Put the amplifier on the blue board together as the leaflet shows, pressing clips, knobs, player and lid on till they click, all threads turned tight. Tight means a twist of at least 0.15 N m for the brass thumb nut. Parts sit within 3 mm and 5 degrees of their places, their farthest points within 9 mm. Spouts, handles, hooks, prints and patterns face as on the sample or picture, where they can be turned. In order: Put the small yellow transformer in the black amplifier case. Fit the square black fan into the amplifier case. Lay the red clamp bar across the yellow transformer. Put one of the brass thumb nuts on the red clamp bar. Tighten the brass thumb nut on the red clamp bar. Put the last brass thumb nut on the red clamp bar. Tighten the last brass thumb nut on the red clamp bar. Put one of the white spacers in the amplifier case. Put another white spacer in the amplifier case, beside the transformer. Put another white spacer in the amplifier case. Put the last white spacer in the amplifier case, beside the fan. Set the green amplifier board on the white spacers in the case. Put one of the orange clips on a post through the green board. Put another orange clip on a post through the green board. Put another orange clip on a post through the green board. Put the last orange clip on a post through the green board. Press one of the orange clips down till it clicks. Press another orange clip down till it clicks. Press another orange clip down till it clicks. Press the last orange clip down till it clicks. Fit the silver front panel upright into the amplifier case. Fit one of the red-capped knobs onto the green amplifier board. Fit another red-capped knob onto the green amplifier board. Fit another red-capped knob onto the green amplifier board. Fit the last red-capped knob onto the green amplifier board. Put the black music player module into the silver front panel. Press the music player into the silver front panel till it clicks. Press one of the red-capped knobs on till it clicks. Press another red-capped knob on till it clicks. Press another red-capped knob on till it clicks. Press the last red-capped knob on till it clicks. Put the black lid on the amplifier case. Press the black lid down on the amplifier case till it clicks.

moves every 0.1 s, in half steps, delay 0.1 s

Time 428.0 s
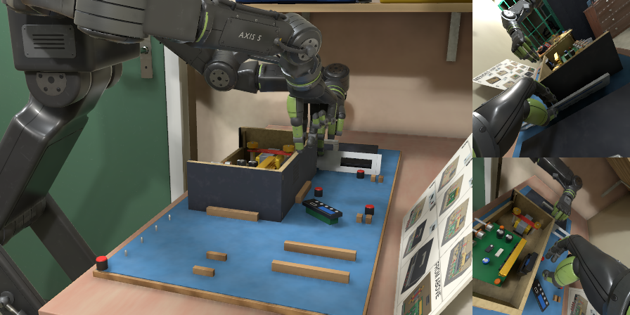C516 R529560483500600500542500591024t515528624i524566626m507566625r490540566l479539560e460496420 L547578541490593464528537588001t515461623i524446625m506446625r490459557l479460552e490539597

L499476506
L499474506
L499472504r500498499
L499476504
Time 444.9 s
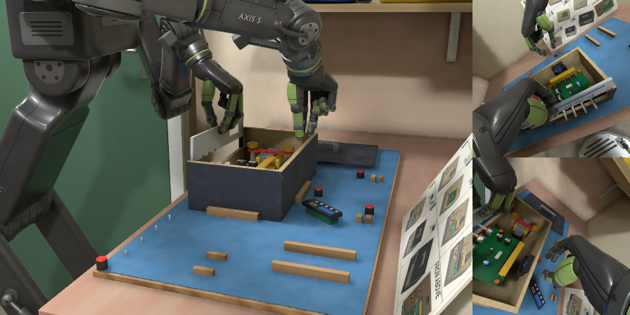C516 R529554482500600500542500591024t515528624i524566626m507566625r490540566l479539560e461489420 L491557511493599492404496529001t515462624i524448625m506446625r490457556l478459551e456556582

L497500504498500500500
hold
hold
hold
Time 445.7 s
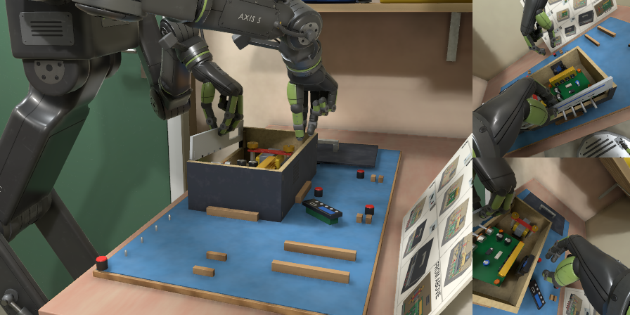C516 R529554482500600500542500591024t515528624i524566626m507566625r490540566l479539560e461489420 L490559512494600493404496529001t515462624i524448625m507446625r490457556l478459551e456556582

L498506502505500497500
L498508500506500499500
L498510500506500499500
L498510500505500497500e508498501
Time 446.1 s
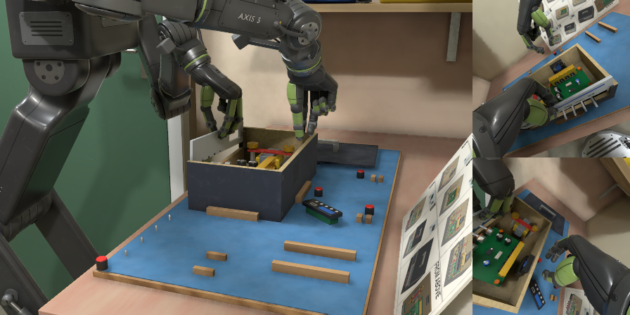C516 R529554482500600500542500591024t515528624i524566626m507566625r490540566l479539560e461489420 L490560511495600497404496528001t515462624i524448625m507446625r490457556l478459551e456556581

L498508502505500497500
L498504502
hold
hold
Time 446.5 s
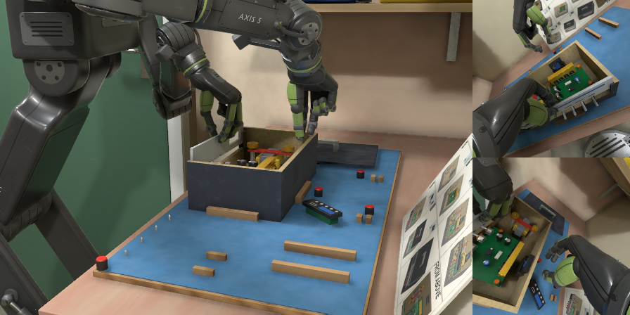C516 R529554482500600500542500591024t515528624i524566626m507566625r490540566l479539560e461489420 L490562511497600499404497528001t515462624i524448625m507446625r490457556l478459551e457556582

hold
hold
L498500502
L498502502
L498506502500500498500
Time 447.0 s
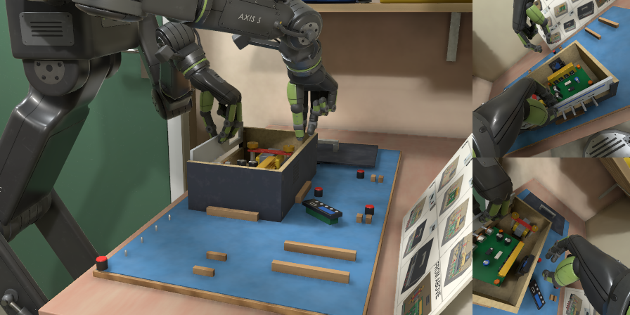C516 R529554482500600500542500591024t515528624i524566626m507566625r490540566l479539560e461489420 L490562511497600499404497528001t515462624i524448625m507446625r490457556l478459551e457556582

L498510502t503485495
L498514502502500498500
L497512504
L497510504
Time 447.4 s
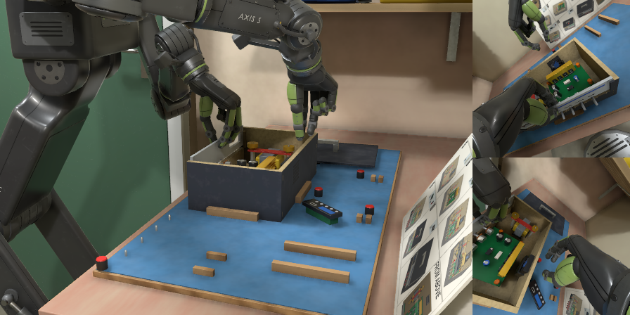C516 R529554482500600500542500591024t515528624i524566626m507566625r490540566l479539560e461489420 L490565511498600500404498528001t515462624i524448625m507446625r490457556l478459551e456556583

L498506502
hold
hold
hold
R498480502t500498500i500502499m500502500 Lt502492498i499505498m499503499
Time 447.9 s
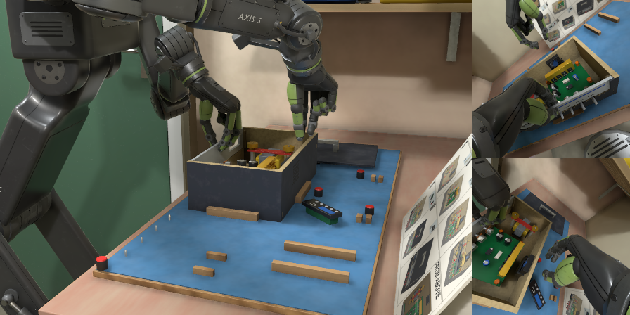C516 R529554482500600500542500591024t515528624i524566626m507566625r490540566l479539560e461489420 L490566511498600500404498528001t515462624i524447625m507446625r490457556l478459551e456556584

R498466502 Lt500501500i500501500m500501500
R498468502500500502500i500501500 Lt500502500i500498500m500498500
R498480502 Lt500504500i500496500m500496500
R500490502 Lt500507500i500489500m500492500r500501502l500501502
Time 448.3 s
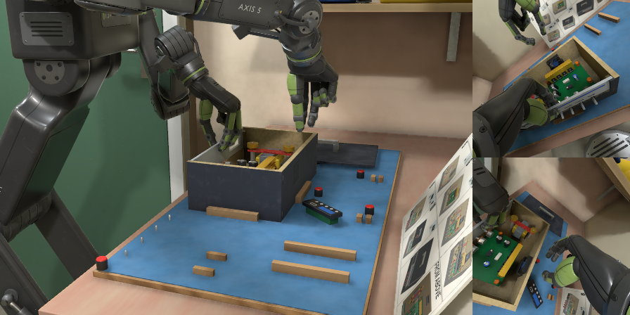C516 R529549482499600500542500591027t515526624i524568625m507568625r490540566l479539560e460487420 L490566511498600500404498528005t515464624i524446626m507444625r490457556l478459551e456556583

Lt500505500i500491500r500504503l500501504
Lt500502500i500495500m499496500r500501504l500501503
L500496502r500501503l501501505
R498498502 L501484504498500498500r500500502
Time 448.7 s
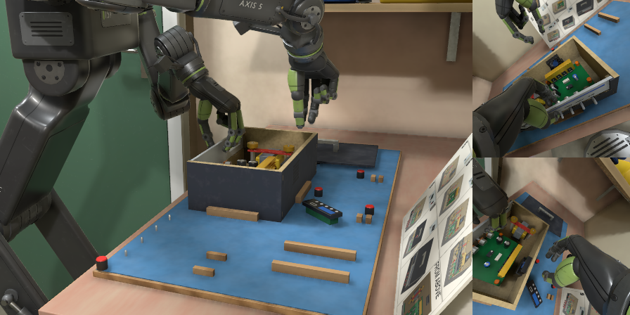C516 R529548482499600500542500591027t515526624i524568626m507568625r490540566l479539560e460487420 L490566511498600500404498528018t515470624i524437626m507437625r490459560l478460555e456556583

L507470505496502497500r500499504l501501504
L518466505494504497500r500499504l500500502
L530466504493506495500r500500502
L553464499491506489500r500500502
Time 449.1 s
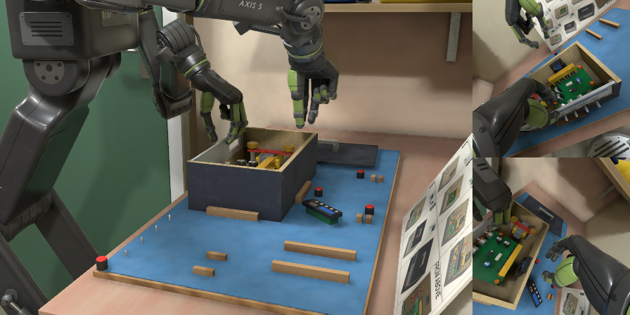C516 R529548482499600500542500591027t515526624i524568626m507568625r490540566l479539560e460487420 L493561512500600497405501530018t515469624i524437626m506437625r490459564l478461559e459555583

L572460492492506483500r500501501
L575452484497504481500e552474491
L565448481499502482500r500501501e551472483
L545458482500498486500
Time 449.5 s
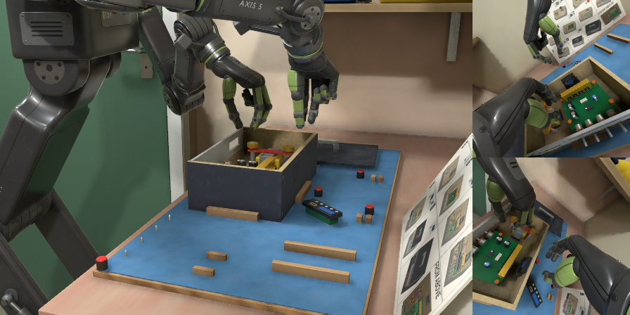C516 R529548482499600500542500591027t515526624i524568626m507568625r490540566l479539560e460487420 L508551509511599494407513534018t515469624i524437626m506437625r490460565l478461559e469550582

L524474487501498492500
L507486493501498496500
hold
hold
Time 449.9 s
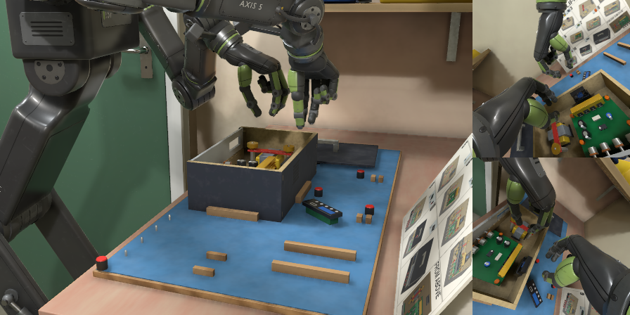C516 R529548482499600500542500591027t515526624i524568626m507568625r490540566l479539560e460487419 L514547506517598494407517532018t515469624i524437626m506437625r490460566l478461559e471548579

hold
R500502502 L498504502
R498516502e502516502 L498516502e502516500
R498532502e502532500 L500530502e502534500
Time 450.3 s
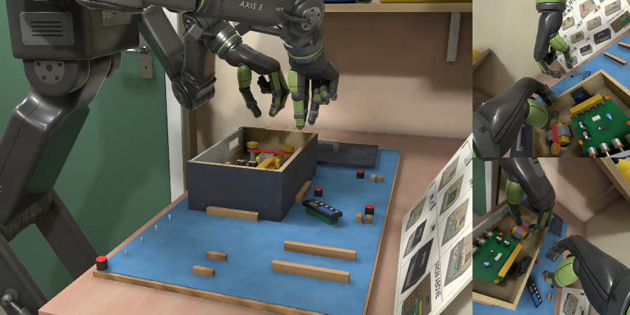C516 R529550482499600500542500591027t515526624i524568626m507568625r490540566l479539560e460488420 L514548506517598494407518532018t515469624i524437626m506437625r490460566l478461559e471549579

R497540504e502544500 L499540504e502544500
R498536502e502542500 L498536502e502542498
R498528502e502534500 L498528502e502532498
Le502516498
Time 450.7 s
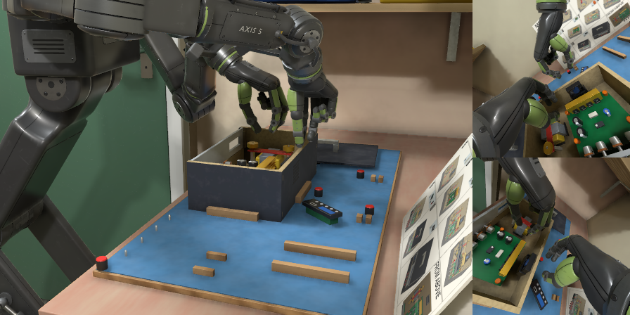C516 R529558482499600500542500591027t515526624i524568626m507568625r490540566l479539560e460496420 L513557506517598495407518532018t515469624i524437626m506437625r490460566l478461559e471558579

hold
hold
hold
hold
R503490508500502500500 L499488508
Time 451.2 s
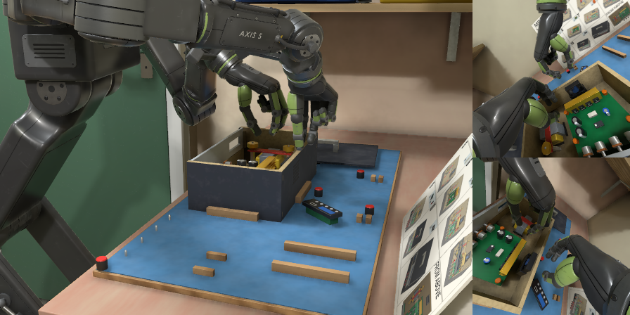C516 R529558482499600500542500591027t515526624i524568626m507568625r490540566l479539560e460497420 L514557506517598494407518532018t515469624i524437626m506437625r490460566l478461559e471558579

R508482513500506500500 L501476518
R522492527502514502500 L504484541
R535510539504522503500 L509500564
R547524553505530505500 L512510585
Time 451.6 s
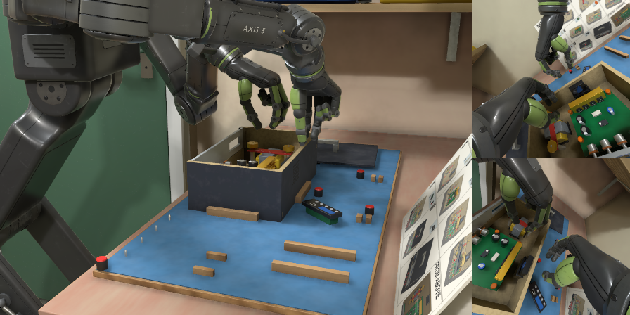C516 R533557486498600501549500587027t515526624i524568626m507568625r490540566l479539560e465496423 L514554512517598494407518532018t515469624i524437626m506437625r490460566l478461559e472559584

R554530560505534505500 L513512593500502498500e497504594
R558532563505536505500e553504556 L511514576e498498587
R558534561505538505500 L507512551e494496558
R558532559506538503500 L503506525
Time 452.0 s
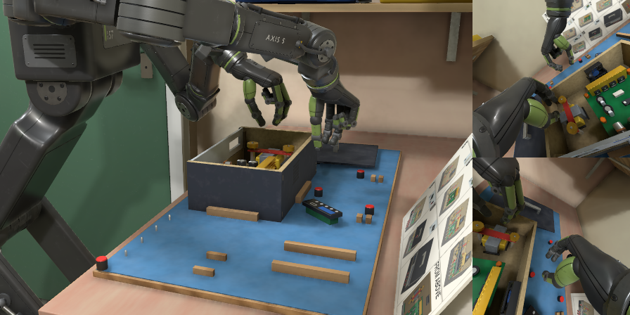C516 R545564499494600506569500572027t515526624i524568626m507568625r490540566l479539560e475498435 L517557529518598494407518533018t515469624i524437626m506437625r490460566l478461559e470559601

R556534558506536503500 L499500508
R558534559506536503500
R558534561505536505500
R552532558506534503500
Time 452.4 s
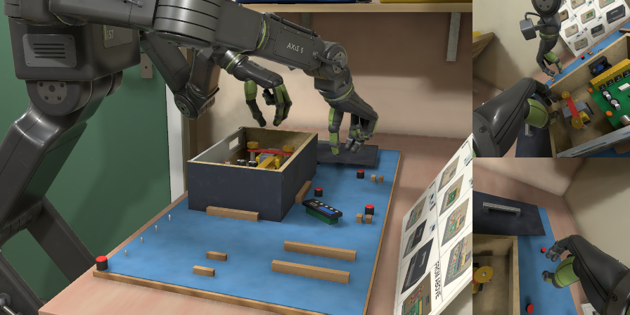C516 R557572511493599512586500551027t515526624i524568626m507568625r490540566l479539560e484502451 L517558531518598495407518533018t515469624i524437626m506437625r490460566l478461559e470559602

R546532549504530503500
R530534531502522502500
R516530516502512500500
R505518505
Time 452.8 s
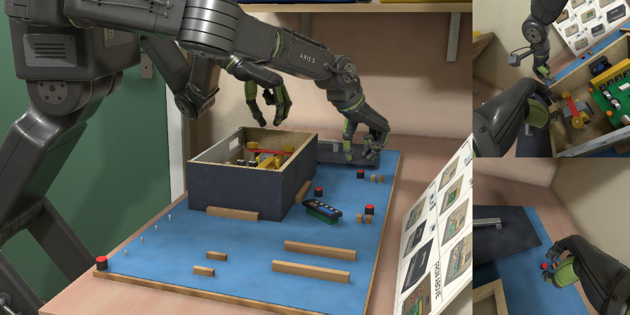C516 R566580521493599516594502534027t515526624i524568626m507568625r490540566l479539560e488507464 L517558531517598494407518533018t515469624i524437626m506437625r490460566l478461559e470559602

hold
hold
R496498499
hold
hold
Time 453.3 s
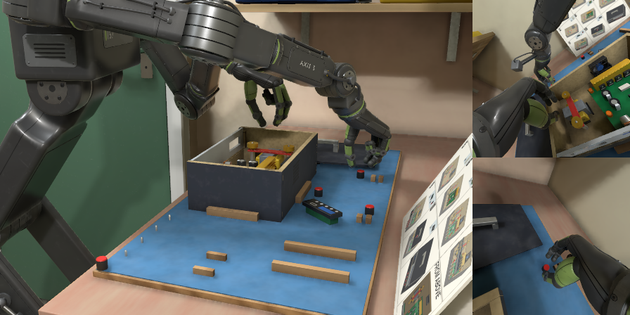C516 R567581521493598516594501533027t515526624i524568626m507568625r490540566l479539560e488508464 L517558531517598494407518533018t515469624i524437626m506437625r490460566l478461559e470559602

hold
R496498497 L498500498
hold
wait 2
R498510500498502500500e503502510
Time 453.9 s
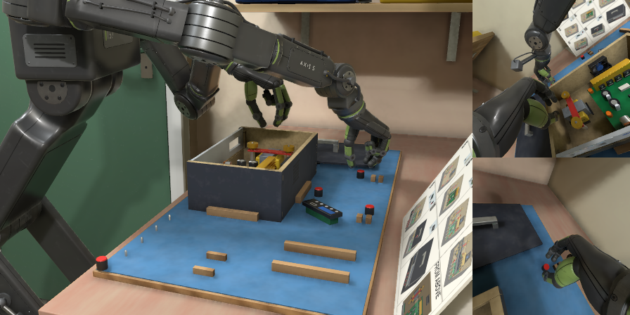C516 R566581521493598516594501533027t515526624i524568626m507568625r490540566l479539560e488508464 L517558531517598495407518533018t515469624i524437626m506437625r490460566l478461559e470560602

R498524498e502510514
R498526500
R498520500
R498508500 L498496500
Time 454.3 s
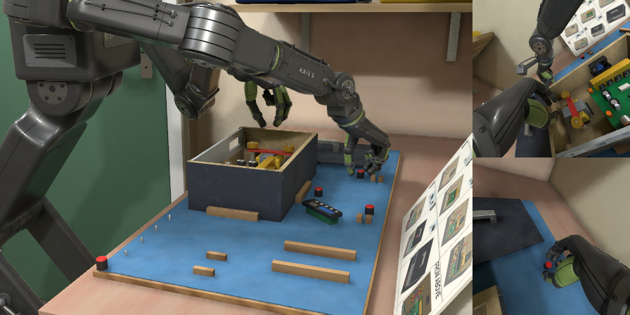C516 R567587521494599515595501533027t515526624i524568626m507568625r490540566l479539560e488510466 L518558531517598495407518533018t515469624i524437626m506437625r490460566l478461559e470560602

hold
hold
Rt500506500i500494500m500496501
Rm500496500
Rt500505500i500494500m500495500
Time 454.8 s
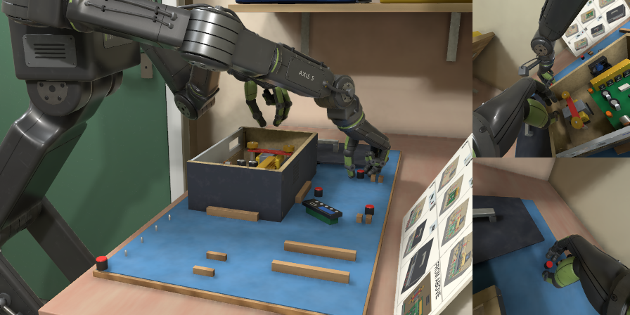C516 R567587521494599515595501533022t515529624i524564626m507567626r490540566l479539560e488510466 L517558531517598494407518533018t515469624i524437626m506437625r490460566l478461559e470560602

Rt500505500i500494500m500494500
Rt500504500i500494500
Rt500505500i500494500m500494500
Rt501500500i499499500m500494500
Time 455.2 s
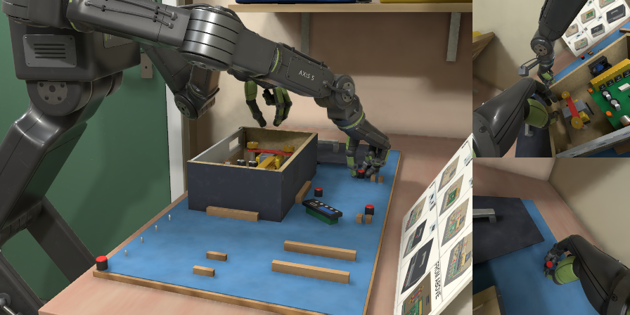C516 R567587521494599515594501533012t514533625i525558626m507561626r490540566l479539560e488510466 L517558531517598494407518533018t515469624i524437626m506437625r490460566l478461559e470560602

Ri499500499m500493499
Rt501506498i499495498m499498498
Rt501513497i499492498m499498498r500500497l500500498
Rt500513496l501500497
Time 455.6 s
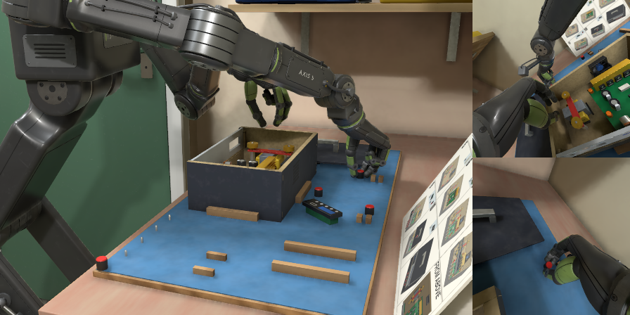C516 R567587521494599515594501533010t515533625i524557626m506558625r490540566l479539559e488510466 L517558531517598494407518533018t515469624i524437626m506437625r490460566l478461559e470560602

R498498500t500509498i499495499r500500497
Rt501508498m500497499r500500497l501501498
Rt502509498i498494498r500500497l500500498
Rr500500497l500500498
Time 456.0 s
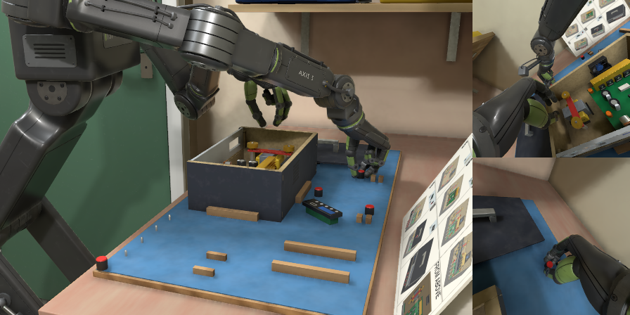C516 R567587521494599515594501533009t514534625i525557626m506559625r490540562l479540556e488510466 L517558531517598494407518533018t515469624i524437626m506437625r490460566l478461559e470560602

R498496500t502508498i499495498m500498499r500501498l500500498 L498496500
R496486499l500501498 L498488500
R494472501500498500500r500501499 L498478500
R486458502500490500500 L498482500
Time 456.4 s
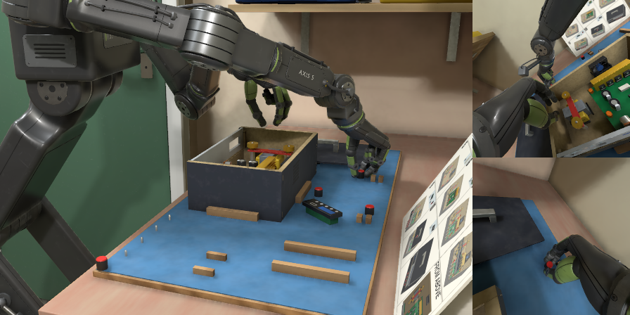C516 R566585521494599515594501533009t514534625i525556626m506559625r490541559l478540553e488509465 L518557531517598495407518533018t515469624i524437626m506437625r490460566l478461559e471559601

R475450505500482500500m500497499r500501499 L498494502
R463440507500472500500 L498508502
R454430510502466500500 L496516501
R450426509502462500500e489468460 L496512501
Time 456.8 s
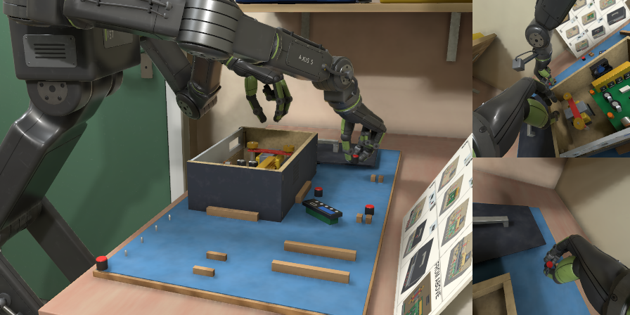C516 R561574522491599514588501547009t514534625i525556626m506559625r490542558l478541553e487503457 L518557531517598494407518533018t515469624i524437626m506437625r490460566l478461559e470560602

R452426509500462500500t502510497r500501499 L498504502
R454430510500464500500t502511496i498494498m500496498l500501499
R458440508500468502500r500501498
R469456506500478502500t502510497l500501498
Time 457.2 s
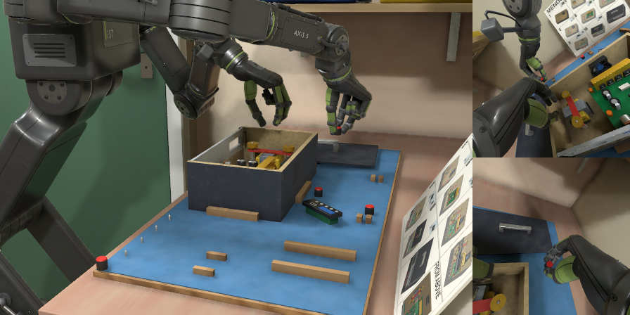C516 R551560524488599512572500569008t514535624i524557626m506559625r490542558l478541552e485497451 L517558531518598494407518533018t515469624i524437626m506437625r490460566l478461559e469559603

R479474505500486502500
R490490503t501508498m500497499
R496496499502498500500t501507498i499495498r500500501l501499501
R498498500m500498499
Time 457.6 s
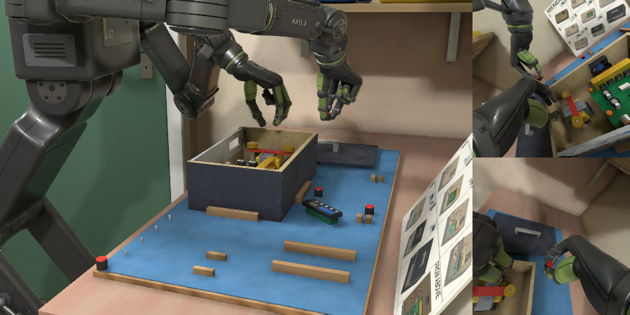C516 R548555524486598511566501575009t514534624i524557626m507559625r490543556l478542551e484496450 L517558531517598495407518533018t515469624i524437626m506437625r490460566l478461559e469559603

R498498500500500500500
Rr500499501l500500501 B499500501
B491502510
R496498501 B477506525
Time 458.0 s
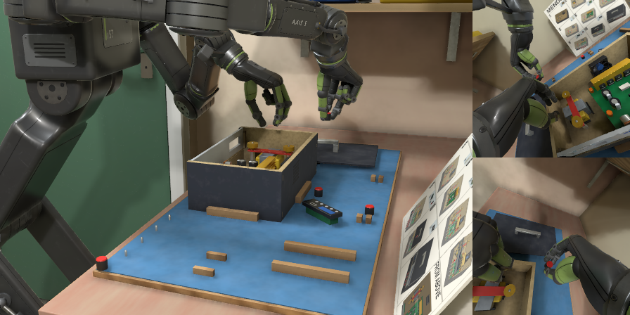C516 R548555525486598511565501576009t514534624i525557626m507560625r490542558l478541552e484496451 L517558532517598495407518533018t515469624i524437626m506437625r490460566l478461559e468559604

B462509541
B451511552
B448512556
B452511552
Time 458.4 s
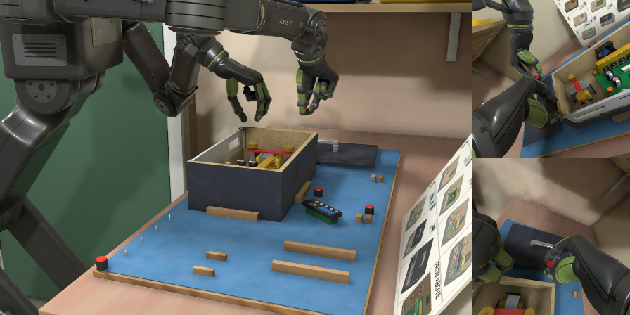C516 R531555549485598509555501583009t514534624i525557626m507560625r490542558l478541553e478496468 L500558552518598497404518521018t515469624i524437626m506437625r490460566l478461559e439560618

B462508541
L511502493500500502500 B477505525
hold
R511504495
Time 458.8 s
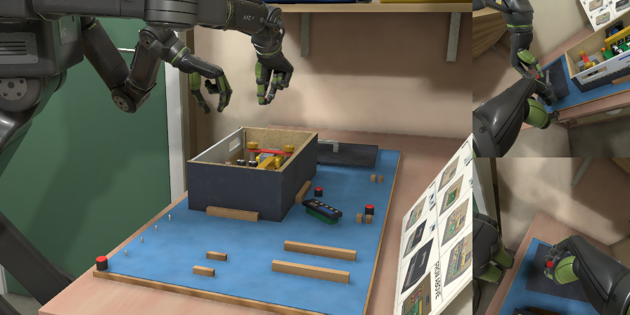C516 R515554567485599507546501589009t514534624i525557626m507560625r490542558l478541553e472497479 L484557567519598498402519510018t515469624i524437626m506437625r490460566l478461559e422559624

hold
hold
hold
hold
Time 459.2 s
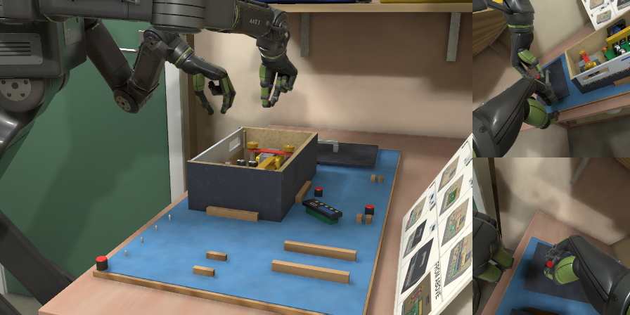C516 R518555566484598507546501589009t514534624i525557626m507560625r490542558l478541553e473497479 L487558566518598498402518511018t515469624i524437626m506437625r490460566l478461559e423559624

L496498499
hold
Rt503508498
L500498500
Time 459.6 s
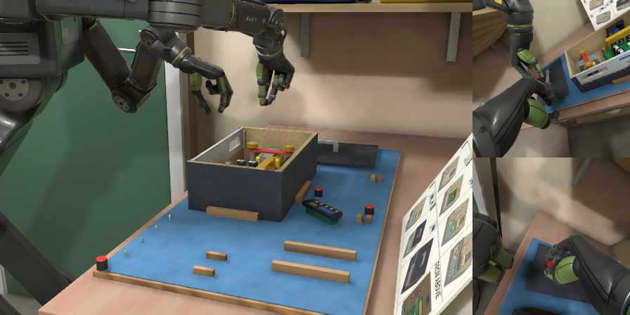C516 R517555566484598507546501589009t514534624i525557626m507560625r490542558l478541553e473497479 L486558566518598498402518511018t515469624i524437626m506437625r490460566l478461559e423559624

R498492498
R501478490496498497500
R509470479493494495500 L496498499
R516474462485488492500
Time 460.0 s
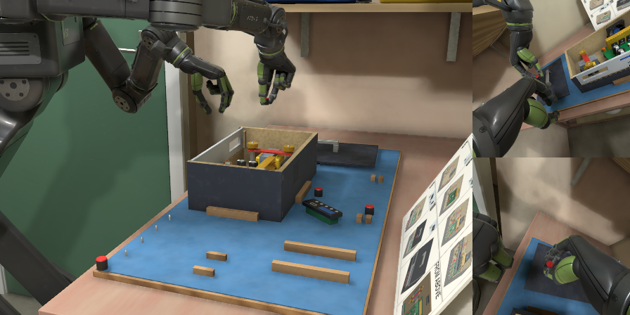C516 R518552565485599505545502589009t515534624i525557626m507560625r490542558l478541553e473495478 L486558566518598498402518511018t515469624i524437626m506437625r490460566l478461559e423559624

R515480450477484489500
R507482449472480486500
R499484451470478486500
R492486454470478486500
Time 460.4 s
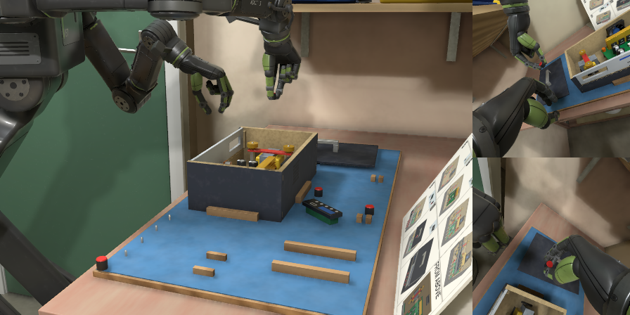C516 R521549554494599487534514593009t515534624i525557626m507560625r490542558l478541553e473489477 L486558566518598498402518511018t515469624i524437626m506437625r490460566l478461559e422559624

R486488456472478484500e495464489
R480490457472478484500t501508498i498494498m500497499
R476492456472480484500t501509498
R474494458472480484500t501510497i498493498m500496499r499501499
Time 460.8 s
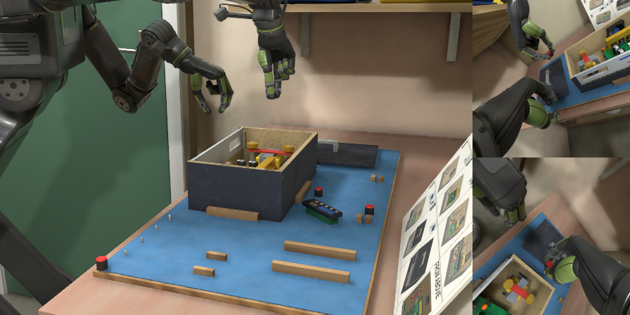C516 R519546543509594467521530593009t515534624i524557626m507559625r490542558l478541553e471482473 L486558566518598498402518511018t515469624i524437626m506437625r490460566l478461559e423560624

R470496457472478486500l500500499
R465496459472478486500r500501498
R463496458472478484500l500501499
R459498458472478484500
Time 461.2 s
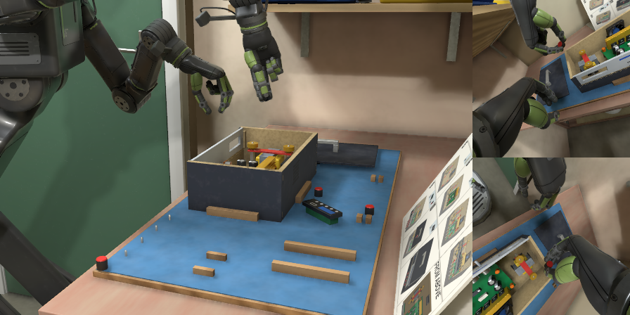C516 R513545534527583452511547587008t514535624i524557626m507560626r490543557l478541552e469476469 L486558566518598498402518511018t515469624i524437626m506437625r490460566l478461559e423560624

R458498458472478484500e487472480
R456498457474476484500e486474482
R454500457474476484500e486478482
R452502457474476484500
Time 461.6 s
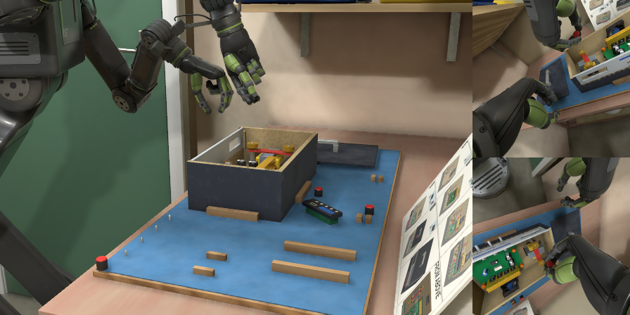C516 R505545524546568443503563578008t514535624i524557626m507560626r490543556l478542551e466471464 L486558566518598498402518511018t515469624i524437626m506437625r490460566l478461559e422559624

R447502458474476484500
R445504460474478484500
R445508462474478482500
R446512464474476482500
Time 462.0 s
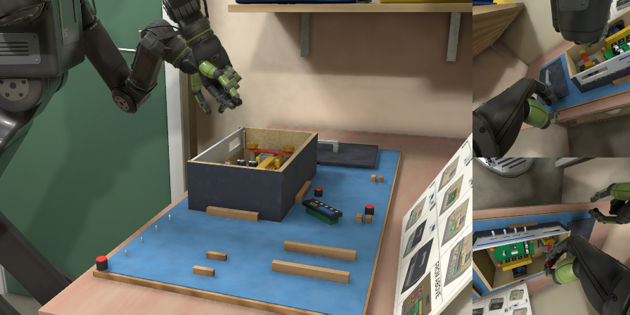C516 R495545515564550441500576564008t514535624i524557626m507560626r490543556l478542551e464469461 L486558566518598498402518511018t515469624i524437626m506437625r490460566l478461559e423559624

R446516468474476484500
R445524476472478486500
R446536484472480486500
R450552497472482486500e540548586
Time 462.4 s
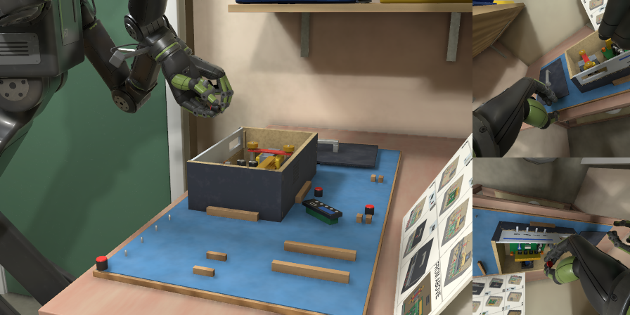C516 R484549508579530446499588548008t514535624i524557626m507560626r490543556l478542551e467472467 L486558566518598498402518511018t515469624i524437626m506437625r490460566l478461559e423559624

R456568510472486486500
R470584524473492488500t502508498e536604606
R486592530477496491500t502507498i499494498m499497499e517630569
R498588530480498495500r500500501l501499501e499630534
